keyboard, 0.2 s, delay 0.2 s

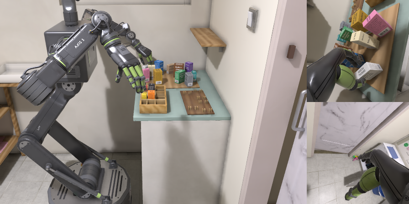R -81 364 860, 0 100 -1, 80 0 -60, 96, tips 15 -12 123, 21 106 124, 4 106 125, -13 107 122, -28 104 102. L -48 623 1837, 20 95 25, -78 0 62, 38, tips 15 -20 124, 24 -73 125, 6 -73 126, -10 -40 66, -21 -39 59. Base. Camera 708, 0 45 89, 100 0 0

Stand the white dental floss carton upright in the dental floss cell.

L> f1 x1
